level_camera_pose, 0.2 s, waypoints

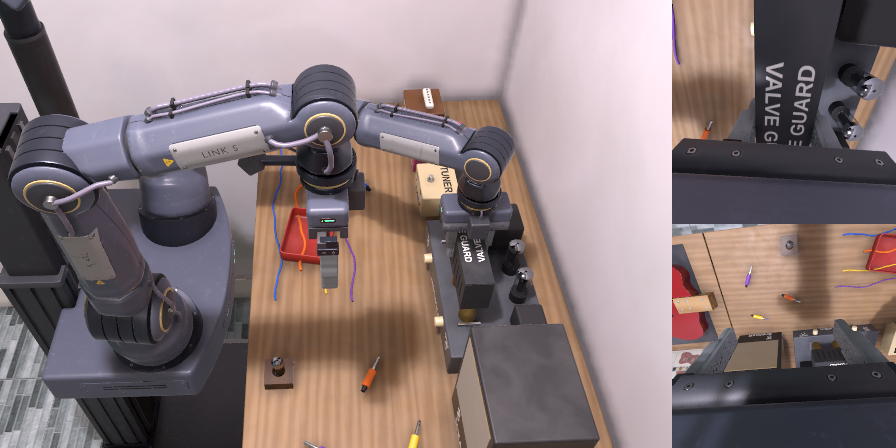R -16 651 546, 0 100 0, -3 0 100, 110. L 223 891 732, 0 100 0, 100 0 4, 49. Base. Camera 1050, -1 75 66, 100 1 0
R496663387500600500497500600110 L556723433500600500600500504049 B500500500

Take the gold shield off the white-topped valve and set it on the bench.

R497664387500600500497500600070 L553716435500600500600500503039
